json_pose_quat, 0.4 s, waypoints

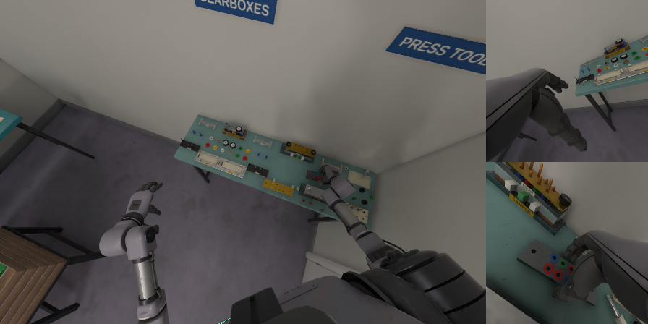R 306 -538 14, 1 0 -100, 82 -57 1, 63, tips 15 7 124, 24 86 126, 5 85 125, -11 41 66, -27 38 59. L 436 276 232, 21 -9 -97, -94 24 -23, 96, tips 15 12 123, 26 -105 124, 5 -106 125, -16 -106 122, -40 -102 103. Base. Camera 213 -19 933, 34 -13 -93, -35 -94 0
{"right": {"position": [0.306, -0.538, 0.014], "rotation": [0.002, 0.885, 0.466, 0.002], "gripper": 0.063, "thumb": [0.015, 0.007, 0.124], "index": [0.024, 0.086, 0.126], "middle": [0.005, 0.085, 0.125], "ring": [-0.011, 0.041, 0.066], "little": [-0.027, 0.038, 0.059]}, "left": {"position": [0.436, 0.276, 0.232], "rotation": [0.056, -0.608, 0.786, -0.100], "gripper": 0.096, "thumb": [0.015, 0.012, 0.123], "index": [0.026, -0.105, 0.124], "middle": [0.005, -0.106, 0.125], "ring": [-0.016, -0.106, 0.122], "little": [-0.040, -0.102, 0.103]}, "base": [0.000, 0.000, 0.000]}

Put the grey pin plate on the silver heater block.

{"right": {"position": [0.306, -0.537, 0.013], "rotation": [0.001, 0.887, 0.461, 0.001], "gripper": 0.044, "thumb": [0.015, 0.019, 0.124], "index": [0.023, 0.076, 0.126], "middle": [0.005, 0.075, 0.125], "little": [-0.027, 0.038, 0.058]}, "left": {"position": [0.435, 0.276, 0.231]}}
